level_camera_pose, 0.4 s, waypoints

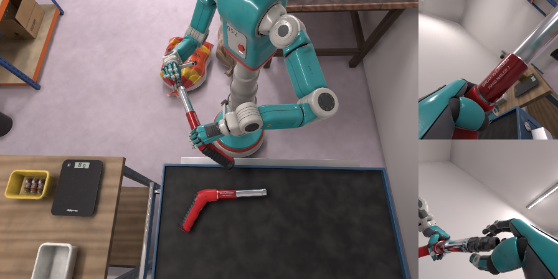R -129 588 393, 30 1 -95, -15 -99 -6, 31, tips 10 10 82, 16 51 83, 4 51 83, -6 26 44, -14 26 40. L -79 604 219, -58 81 -8, 77 57 29, 0, tips 10 -25 79, 13 -36 80, 3 -34 79, -8 -34 77, -19 -46 72. Camera 1685, -6 94 33, 100 6 0
R468647348530501405485401494031t500500500i500500500m500500500r500500500l500500500 L480651305442581492577557529000t500500500i500500500m500500500r500500500l500500500

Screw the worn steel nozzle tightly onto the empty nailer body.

R468647348530500405564426520031i500501499 Lt505474484i500513494r500501500l500501500
